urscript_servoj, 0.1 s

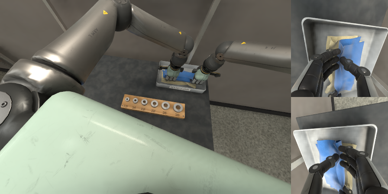R joints 98 18 -126 82 -48 0 -37, 645 -116 52, 24 6 -97, -94 -21 -25, 0, tips 0 -10 145, 23 6 146, 0 8 146, -23 6 145. L joints 95 7 -120 82 -61 -7 -2, 607 46 50, 25 6 -96, 94 21 26, 0, tips 0 9 144, 23 -6 146, 0 -8 146, -23 -6 146. Torso joints 804. Base. Camera 114 24 659, 41 18 -90, 39 -92 0
servoj([1.7085, 0.3210, -2.2035, 1.4320, -0.8415, 0.0028, -0.6493]) # right
rq_move(254) # right
set_thumb([0.000, -0.010, 0.145]) # right
set_index([0.023, 0.006, 0.146]) # right
set_middle([0.000, 0.008, 0.146]) # right
set_ring([-0.023, 0.006, 0.145]) # right
servoj([1.6551, 0.1301, -2.0957, 1.4269, -1.0662, -0.1164, -0.0383]) # left
rq_move(255) # left
set_thumb([0.000, 0.009, 0.144]) # left
set_index([0.023, -0.006, 0.146]) # left
set_middle([0.000, -0.008, 0.146]) # left
set_ring([-0.023, -0.006, 0.146]) # left
set_torso([0.804])
set_base([0.000, 0.000, 0.0000])

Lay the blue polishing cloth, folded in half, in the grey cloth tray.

servoj([1.7064, 0.3368, -2.1960, 1.4598, -0.8470, -0.0162, -0.6450]) # right
rq_move(255) # right
set_thumb([0.000, -0.006, 0.143]) # right
set_middle([0.000, 0.004, 0.144]) # right
servoj([1.6602, 0.1281, -2.1038, 1.4513, -1.0616, -0.1220, -0.0150]) # left
set_thumb([0.000, 0.007, 0.143]) # left
set_index([0.023, -0.006, 0.145]) # left
set_middle([0.000, -0.004, 0.145]) # left
set_ring([-0.023, -0.006, 0.145]) # left
set_torso([0.798])
set_base([0.000, 0.000, -0.0001])
